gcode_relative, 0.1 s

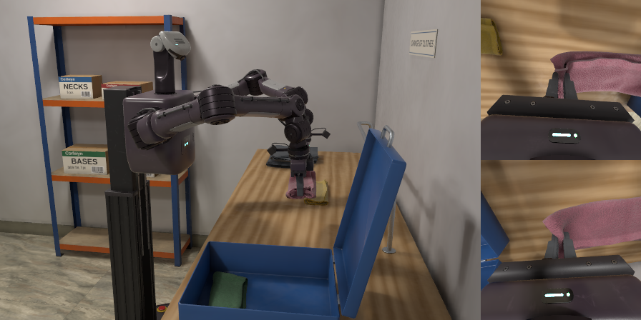R 549 -105 196, 7 10 -99, 0 100 10, 9. L 548 105 195, 6 -10 -99, 0 -99 10, 9. Base. Camera 618 -1497 674, -18 95 -26, 98 19 0

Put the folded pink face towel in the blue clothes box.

T1 G91 G1 X0.0 Y0.0 Z0.0 A0.0 B0.0 C0.0 S4.4
T2 G91 G1 X0.0 Y0.0 Z0.0 A0.0 B0.0 C0.0 S5.2
M100 (base) -1.8 -25.6 0.1
